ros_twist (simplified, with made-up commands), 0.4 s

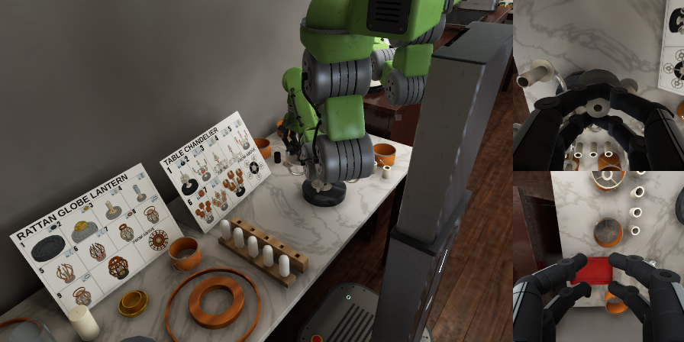R 393 -510 328, 0 0 -100, 0 100 0, 22, tips 18 -19 147, 18 19 147, -18 19 147, -18 -19 147. L 354 -46 240, 3 -1 -100, 100 -5 3, 0, tips 18 7 146, 18 -1 143, -18 -8 148, -18 0 144. Base. Camera -269 807 923, 56 -58 -58, -75 -65 -8

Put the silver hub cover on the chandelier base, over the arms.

right_twist: {linear: {x: 0.000, y: -0.001, z: 0.000}, angular: {x: 0.00, y: 0.00, z: 0.00}}
right_gripper: {position: 0.022}
right_thumb: {thumb_x: 0.000, thumb_y: 0.000, thumb_z: 0.000}
right_index: {index_x: 0.000, index_y: 0.000, index_z: 0.000}
right_middle: {middle_x: 0.000, middle_y: 0.000, middle_z: 0.000}
right_ring: {ring_x: 0.000, ring_y: 0.000, ring_z: 0.000}
left_twist: {linear: {x: -0.088, y: -0.208, z: 0.050}, angular: {x: -0.02, y: -0.01, z: 0.00}}
left_gripper: {position: 0.000}
left_thumb: {thumb_x: 0.000, thumb_y: 0.000, thumb_z: 0.000}
left_index: {index_x: 0.000, index_y: 0.000, index_z: 0.000}
left_middle: {middle_x: 0.000, middle_y: 0.000, middle_z: 0.000}
left_ring: {ring_x: 0.000, ring_y: 0.000, ring_z: 0.000}
cmd_vel: {linear: {x: 0.000, y: 0.000}, angular: {z: 0.000}}
